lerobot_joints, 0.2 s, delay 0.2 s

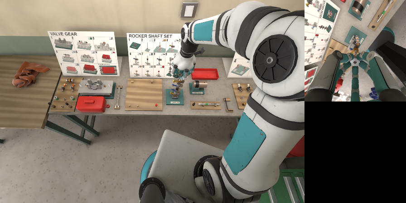R joints -29 19 111 1 50 -148, 482 239 1087, -1 1 -100, -100 5 1, 22, tips 0 -19 146, 17 -6 146, 10 15 146, -12 16 145, -18 -6 146. Torso joints 780. Base. Camera 0 210 1705, 41 16 -90, 36 -93 0
{"j1.pos": -29.2, "j2.pos": 18.5, "j3.pos": 111.5, "j4.pos": 0.8, "j5.pos": 50.2, "j6.pos": -148.3, "grip.pos": 14, "thumb_x.pos": 0.0, "thumb_y.pos": -18.7, "thumb_z.pos": 145.9, "index_x.pos": 17.3, "index_y.pos": -5.7, "index_z.pos": 146.1, "middle_x.pos": 10.4, "middle_y.pos": 14.7, "middle_z.pos": 145.5, "ring_x.pos": -11.7, "ring_y.pos": 16.1, "ring_z.pos": 145.4, "little_x.pos": -18.1, "little_y.pos": -5.9, "little_z.pos": 146.3, "t1.pos": 780.0, "forward.pos": 0.0, "left.pos": 0.0, "turn_left.pos": 0.0}

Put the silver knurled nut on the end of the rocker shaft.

{"j1.pos": -28.5, "j2.pos": 19.4, "j3.pos": 111.8, "j4.pos": 0.1, "j5.pos": 48.8, "j6.pos": -151.4, "grip.pos": 4, "thumb_x.pos": 0.0, "thumb_y.pos": -15.7, "thumb_z.pos": 143.9, "index_x.pos": 12.3, "index_y.pos": -3.7, "index_z.pos": 143.1, "middle_x.pos": 8.4, "middle_y.pos": 11.7, "middle_z.pos": 143.5, "ring_x.pos": -9.7, "ring_y.pos": 13.1, "ring_z.pos": 143.4, "little_x.pos": -13.1, "little_y.pos": -3.9, "little_z.pos": 143.3, "t1.pos": 780.0, "forward.pos": 0.0, "left.pos": 0.0, "turn_left.pos": 0.0}
